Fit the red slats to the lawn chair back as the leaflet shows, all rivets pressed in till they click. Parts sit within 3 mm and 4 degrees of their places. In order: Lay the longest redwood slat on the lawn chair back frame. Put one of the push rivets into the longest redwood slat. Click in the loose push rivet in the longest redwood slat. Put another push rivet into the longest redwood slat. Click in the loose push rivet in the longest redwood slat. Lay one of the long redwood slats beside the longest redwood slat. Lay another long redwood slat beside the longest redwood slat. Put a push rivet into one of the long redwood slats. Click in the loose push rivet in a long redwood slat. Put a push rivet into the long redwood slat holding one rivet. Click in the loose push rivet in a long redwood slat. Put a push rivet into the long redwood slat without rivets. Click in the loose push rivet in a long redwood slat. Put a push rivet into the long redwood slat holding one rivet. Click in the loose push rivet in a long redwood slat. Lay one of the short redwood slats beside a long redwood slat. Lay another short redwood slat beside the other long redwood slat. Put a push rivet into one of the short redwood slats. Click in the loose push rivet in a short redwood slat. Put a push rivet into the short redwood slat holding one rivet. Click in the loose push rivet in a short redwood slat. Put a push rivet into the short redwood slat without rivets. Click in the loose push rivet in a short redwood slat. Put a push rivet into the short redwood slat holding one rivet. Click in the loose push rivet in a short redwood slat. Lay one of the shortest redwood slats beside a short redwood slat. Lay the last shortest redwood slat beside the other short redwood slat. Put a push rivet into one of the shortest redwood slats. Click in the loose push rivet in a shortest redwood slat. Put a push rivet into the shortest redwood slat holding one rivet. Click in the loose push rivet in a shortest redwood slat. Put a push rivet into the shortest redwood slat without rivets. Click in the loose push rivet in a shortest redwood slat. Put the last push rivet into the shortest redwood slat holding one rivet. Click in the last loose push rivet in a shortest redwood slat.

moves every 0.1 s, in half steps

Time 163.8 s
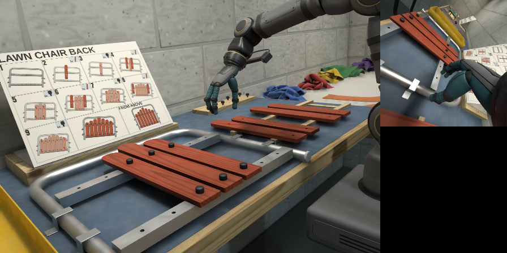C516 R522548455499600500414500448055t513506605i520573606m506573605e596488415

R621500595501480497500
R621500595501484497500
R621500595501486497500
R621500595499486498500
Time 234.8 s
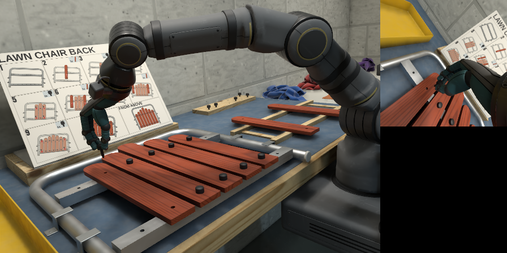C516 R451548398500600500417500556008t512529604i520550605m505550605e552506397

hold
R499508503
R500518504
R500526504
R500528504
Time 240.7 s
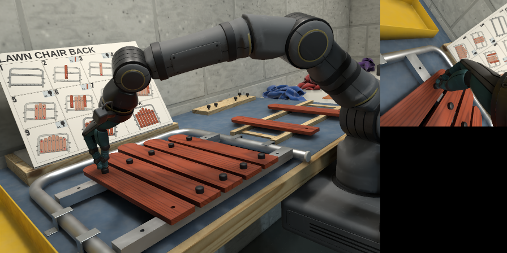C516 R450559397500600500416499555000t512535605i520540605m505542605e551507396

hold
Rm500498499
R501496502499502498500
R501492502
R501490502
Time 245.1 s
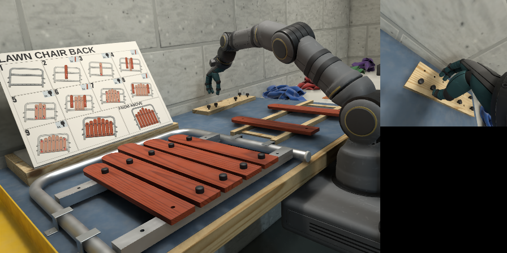C516 R521555551498600503452497588034t513516604i520563605m505562606e567510455

R516548534502504499500
R507530514
R502514504
hold
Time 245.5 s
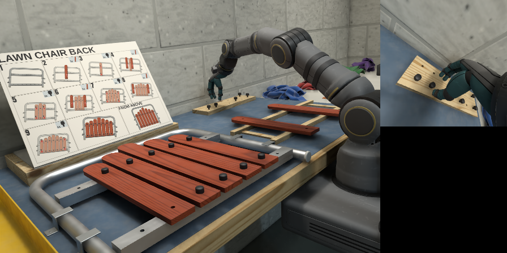C516 R522560554499600503453497588033t513516604i520563605m505562606e567514458

hold
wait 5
R499500498
hold
hold
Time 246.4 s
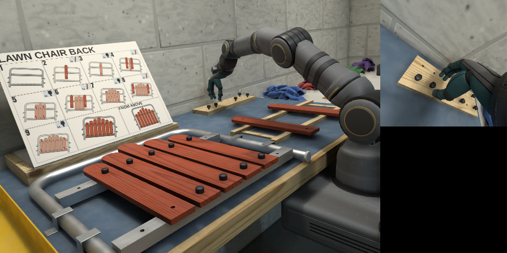C516 R522560554499600503453497588033t513516604i520563605m505562606e567513458

hold
R496510497t500503500i500498500m500496499
R496522495499500503500t500508500i500492500m500491499
R494530496t500512500i500489500m500488500e490502494
R496532497t500511500i500489500m500493500
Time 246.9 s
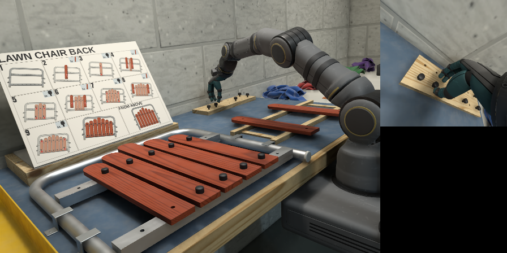C516 R522562554498600503453496588020t513523604i520556605m505555605e567513458

R497524499500500500500t500503499i499499499m500499499
R500516500t500499500i500499500m500498500
Rt500499500m500499500
Rt500504500i500496500m500497500
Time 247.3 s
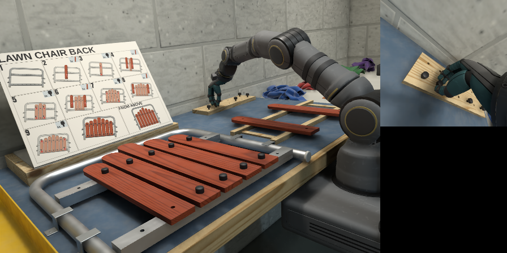C516 R521566553498600503453496588013t513526604i520553605m505551605e565514457

Rt501509498i499495499m500496499
Rt500503500i500497500m500498500
R500500500i500499500
Rt500505498i499497499m500497498
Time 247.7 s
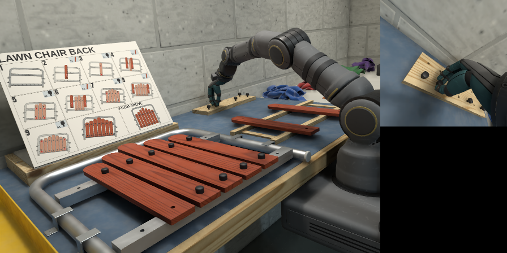C516 R521566553498600503453496588010t513528604i520551605m505550605e565514457

Rt501508497m500496498
R500498500t501510497i499495499m500495498
R501488502t501509498
R503474501
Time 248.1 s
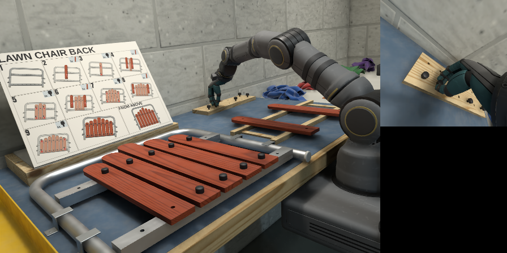C516 R521566553498600503453496588008t513529604i520550606m506550605e565514458

R503458501
R502448499
R500458500
R500474500
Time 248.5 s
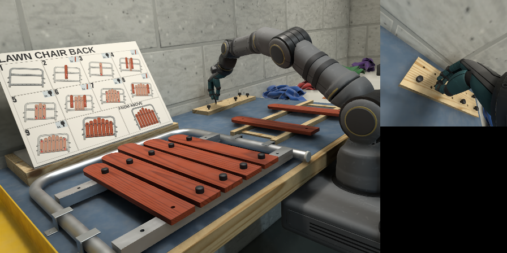C516 R521559553498600503453496588008t513529604i520550606m506549605e566513457

Rt500507498i499496499
hold
Rt500506498m500496499
Ri500497498m500497499
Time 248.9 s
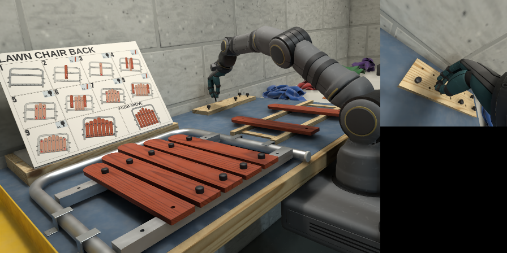C516 R521557554498600503453496588008t513529604i520550606m506549605e566513458

R499494498t500505499
R498484496500498500500i500498499
R493470481500492500500t500508497i499497499m499496498
R485456459500484500500t501511496i499496499m499495498
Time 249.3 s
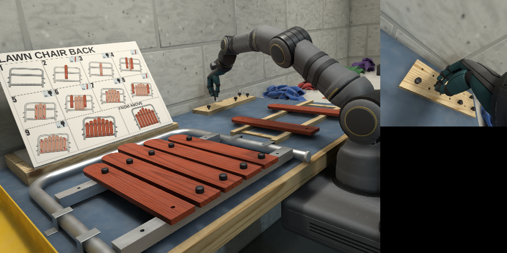C516 R521556553498600503452496588009t513528605i520550605m506549605e566513457

R472454427500474500500t501510497
R460460399500466500500i499495499
R451474379500460500500i499494498
R447486370500456500500t500510497
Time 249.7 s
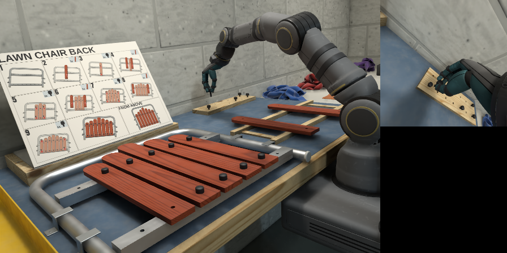C516 R515549539497600503438496579008t513529604i520550605m505549605e569503448

R445494367500456500500i499495498
R445498367497456499500t500509497
R445498367497458499500t501509497i499496499
R445500367497458499500
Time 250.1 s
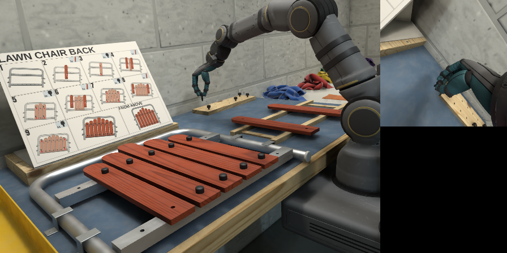C516 R506548517497600502421496561008t512529604i520549605m505549605e573495438

R445500367500460500500
R447500366500460500500
R447500366500462500500
R449498367497462499500
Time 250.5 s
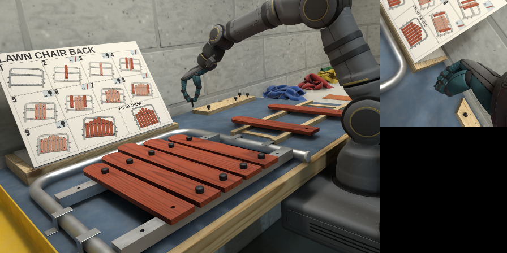C516 R497548495496600502409496542008t513529604i520550605m505549605e577491430

R449498367497464499500
R451498366497464499500
R453500365500464500500t500508497
R457500363500466500500
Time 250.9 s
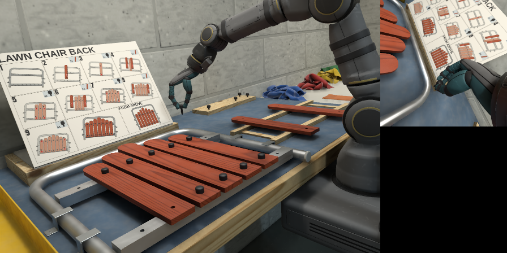C516 R489548474497600501403496523008t513529604i520550605m505549605e579489425

R458500362500466500500
R462498361498468501500t500509497i499495498
R465498362498468501500t501510497m500495498
R469498362500468500500
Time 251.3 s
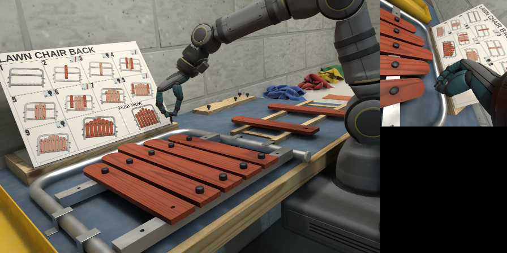C516 R483548451496600500400496505008t512529604i520549605m505549605e581488421

R473500360500470500500
R478500357500470500500
R483500357498472501500
R487498358497472499500
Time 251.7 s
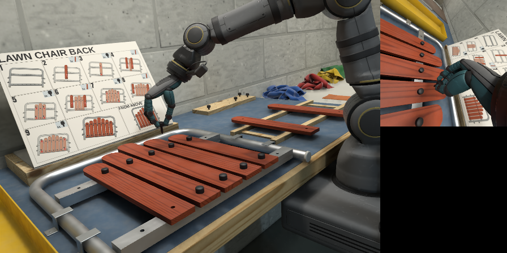C516 R478548428496600500401496488008t513529604i520549605m505549605e581488418

R492498359499474498500
R496498358500476500500
R502500357500476500500
R509500358498478501500
